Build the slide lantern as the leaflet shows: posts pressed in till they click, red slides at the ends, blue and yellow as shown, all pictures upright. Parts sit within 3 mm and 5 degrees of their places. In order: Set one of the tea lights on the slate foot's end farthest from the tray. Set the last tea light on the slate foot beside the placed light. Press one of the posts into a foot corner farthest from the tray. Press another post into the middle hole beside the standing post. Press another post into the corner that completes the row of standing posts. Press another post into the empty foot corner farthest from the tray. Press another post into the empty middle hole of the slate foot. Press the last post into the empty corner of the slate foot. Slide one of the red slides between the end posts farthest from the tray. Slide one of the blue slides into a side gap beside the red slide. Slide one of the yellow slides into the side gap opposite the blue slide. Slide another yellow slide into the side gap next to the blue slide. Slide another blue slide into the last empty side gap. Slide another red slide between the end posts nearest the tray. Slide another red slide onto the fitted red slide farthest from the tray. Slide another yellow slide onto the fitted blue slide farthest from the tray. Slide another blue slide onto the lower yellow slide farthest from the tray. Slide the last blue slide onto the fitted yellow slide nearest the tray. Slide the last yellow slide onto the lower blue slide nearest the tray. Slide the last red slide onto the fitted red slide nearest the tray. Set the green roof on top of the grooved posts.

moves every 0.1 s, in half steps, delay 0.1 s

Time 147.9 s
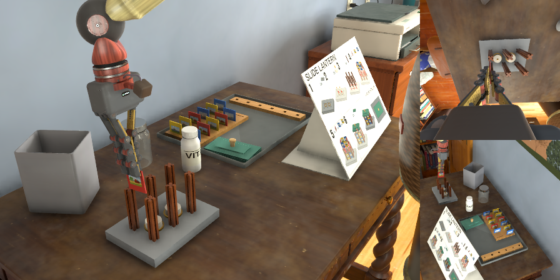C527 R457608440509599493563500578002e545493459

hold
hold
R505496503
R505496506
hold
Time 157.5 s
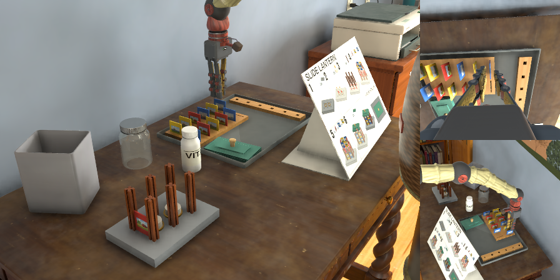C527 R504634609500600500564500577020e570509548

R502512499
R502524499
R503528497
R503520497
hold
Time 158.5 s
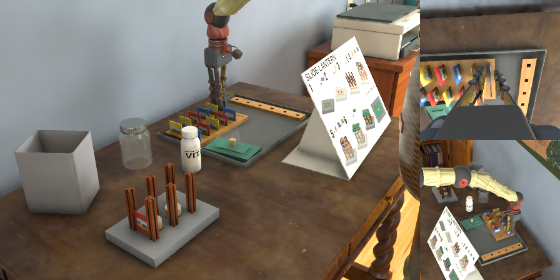C527 R504641609500600500564500577020e570515549

hold
hold
hold
hold
hold
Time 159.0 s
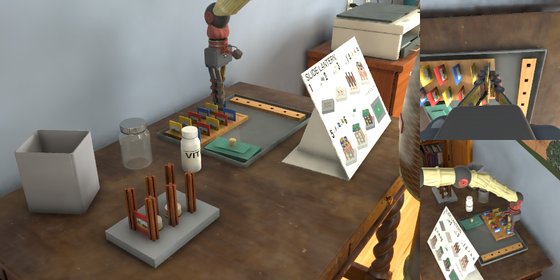C527 R504641610500600500564500577002e570515549

hold
hold
hold
R502478496
R502456496
R502424499
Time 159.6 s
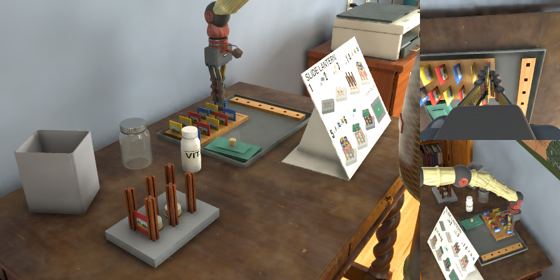C527 R504639609500600500564500577002e570513549

R502402496
R499386493
R499386483
R491394465499496498500
R483406443499490498500
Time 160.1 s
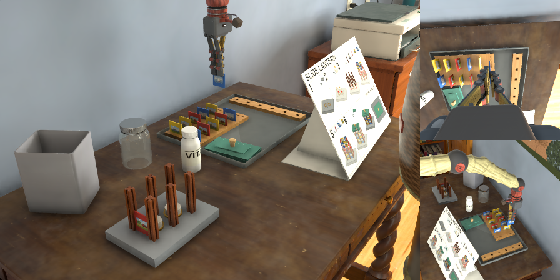C527 R504613607499600501563500577002e572493546

R478428422500478497500
R474450407500468497500
R472472396499466496500
R471486391499468496500
R469494392499468496500
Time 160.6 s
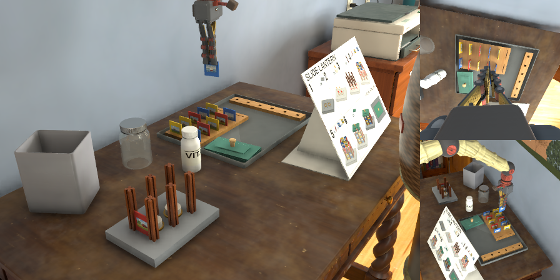C527 R497599585502600501543498590002e570476533

R469496392500470497500
R469496390499470498500
R471496388499470498500
R471496391499470498500
R471496391500470497500
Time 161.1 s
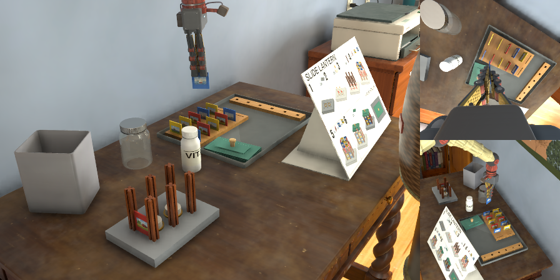C527 R488599556504600502516497599002e565471518

R469496392500470497500
R469496392499470498500
R470498394497470497500
R470496394499470498500
R470496394499468498500
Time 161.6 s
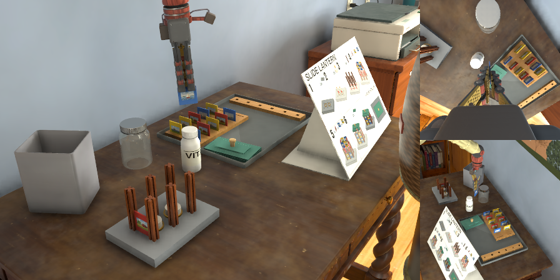C527 R480599527506600504488497599002e559469502

R470496394499470498500
R470496394499470498500
R472498396499470498500
R470498397500470497500
R470498397500470497500
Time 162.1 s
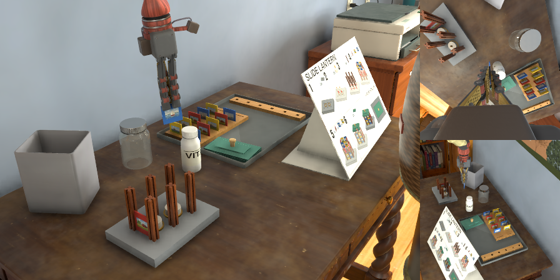C527 R471599498507600506461497592002e555471486

R469496395499470498500
R472496396497470497500
R472496396499470498500
R472496396499470498500
R473500397499468498500
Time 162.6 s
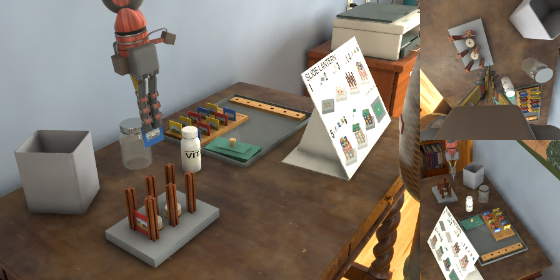C527 R462599469508599508436499577002e550478470

R472506403499470498500
R480524427499478498500
R489538457498488501500
R499536483498496501500
R503522497
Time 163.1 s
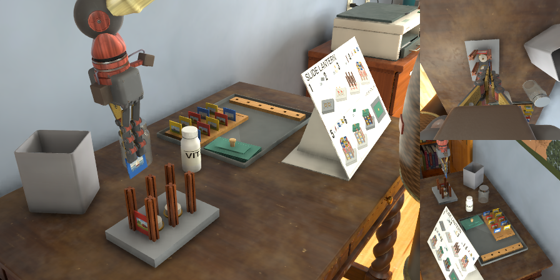C527 R456606449508599510422500563002e546490458

R503506503498500501500
hold
hold
hold
hold
R504496502
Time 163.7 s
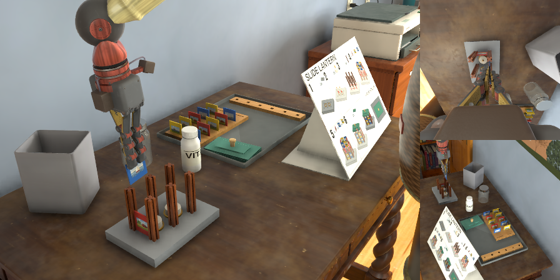C527 R456608449508599509422500563002e545493458

hold
R507496505
R506496508
hold
hold
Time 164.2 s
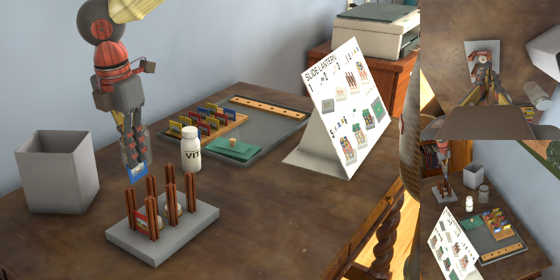C527 R456608450508599509422500563002e545492458

hold
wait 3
R504500499
R504502499
R504504499
R503504500
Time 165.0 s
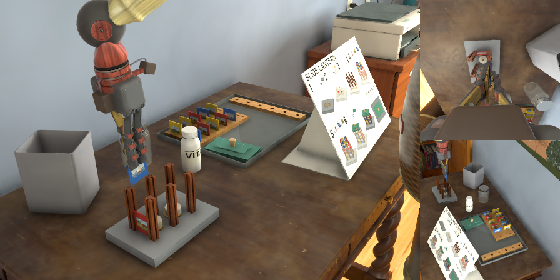C527 R456609450508599510422500563002e545493458

R503502500
R502500499
R503498500495500504500
R507498505489500509500
R508498506486500512500
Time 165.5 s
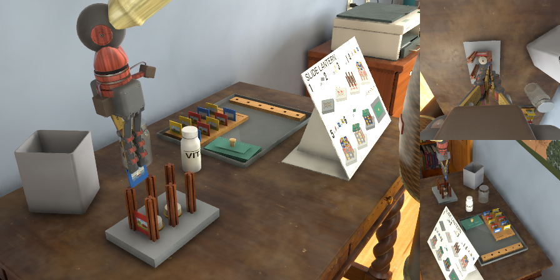C527 R456611449507599509422500563002e545493458

R509500508486500512500
R507504505
R505508503
R504506502
hold
